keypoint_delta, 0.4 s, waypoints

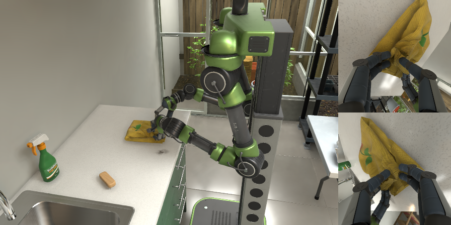R -91 807 1307, -55 78 -29, 69 62 37, 18, tips 0 -18 145, 12 17 147, -12 16 147. L -110 805 1190, -35 78 52, -44 -62 65, 18, tips 0 18 145, 12 -17 146, -12 -17 146. Base. Camera 994, -2 50 87, 100 5 0

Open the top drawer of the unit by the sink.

R506498502496496497505504502t500497500i500503500m500504500 L505498496497496505503504496t500503500i500496500m500496500 B500500500
